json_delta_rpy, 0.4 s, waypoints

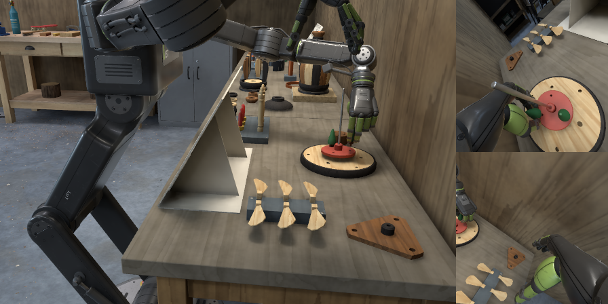R 448 -204 375, 0 0 -100, 100 0 0, 96, tips 15 -12 123, 21 106 124, 4 106 125, -13 107 122, -28 104 102. L 592 126 90, 0 12 -99, 6 99 12, 19, tips 15 -27 125, 24 -62 126, 6 -61 126, -10 -41 61, -22 -40 55. Base. Camera 362 -1007 464, -11 93 -36, 99 12 1

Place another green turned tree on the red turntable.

{"right": {"position": {"x": 0.1, "y": 0.1, "z": 0.0}}, "left": {"position": {"x": 0.6, "y": 0.7, "z": -11.6}, "grip": 0.05, "thumb": {"thumb_x": 0.4, "thumb_y": -4.5, "thumb_z": -1.3}, "index": {"index_x": -0.5, "index_y": 2.4, "index_z": -1.1}, "middle": {"middle_x": 0.4, "middle_y": 1.7, "middle_z": -0.9}, "ring": {"ring_x": -0.1, "ring_y": 0.2, "ring_z": 0.1}, "little": {"little_x": 0.3, "little_y": -0.1, "little_z": 0.1}}, "base": {"forward": 0.0, "left": 0.1, "turn_left": 0.0}}
